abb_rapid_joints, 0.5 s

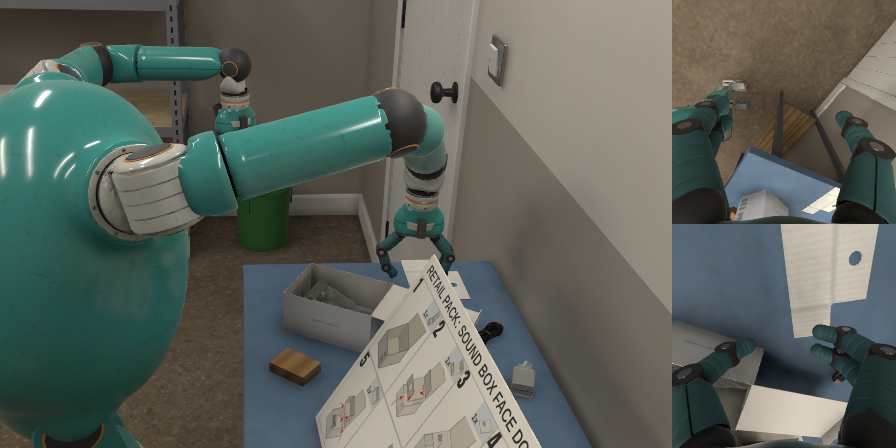R joints 111 43 -119 77 -61 56 -104, 551 -155 69, 0 2 -100, 84 -54 -1, 58, tips 0 -38 137, 12 37 137, -12 36 137. L joints 57 75 -41 108 85 -94 -135, 437 331 121, 0 -1 -100, 100 2 0, 118, tips 0 68 146, 12 -67 147, -12 -67 147. Torso joints 470. Base. Camera -314 -1142 834, 51 73 -46, 83 -55 4
T_ROB_R: MoveAbsJ [111.1,42.8,-118.6,76.7,-60.6,56.1,-104.4], vmax, fine, tool0;
T_ROB_R: g_MoveTo 57.7;
T_ROB_R: Set_thumb [0.0,-38.2,136.7];
T_ROB_R: Set_index [11.5,36.9,137.4];
T_ROB_R: Set_middle [-11.5,36.3,137.3];
T_ROB_L: MoveAbsJ [57.1,75.1,-40.7,108.2,84.7,-93.9,-135.4], vmax, fine, tool0;
T_ROB_L: g_MoveTo 118.0;
T_ROB_L: Set_thumb [0.0,68.1,145.6];
T_ROB_L: Set_index [11.5,-67.1,146.8];
T_ROB_L: Set_middle [-11.5,-66.8,146.6];
Set_torso [470.3];
Set_base [0.0,0.0,0.0];

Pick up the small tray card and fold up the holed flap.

T_ROB_R: MoveAbsJ [105.5,41.3,-115.8,64.6,-59.7,60.2,-118.6], vmax, fine, tool0;
T_ROB_R: g_MoveTo 58.2;
T_ROB_R: Set_thumb [0.0,-38.4,136.5];
T_ROB_R: Set_index [11.5,37.3,137.5];
T_ROB_R: Set_middle [-11.5,36.7,137.4];
T_ROB_L: Set_thumb [0.0,67.8,146.1];
T_ROB_L: Set_index [11.5,-67.1,147.0];
T_ROB_L: Set_middle [-11.5,-66.5,146.8];
Set_base [0.0,-0.1,0.0];
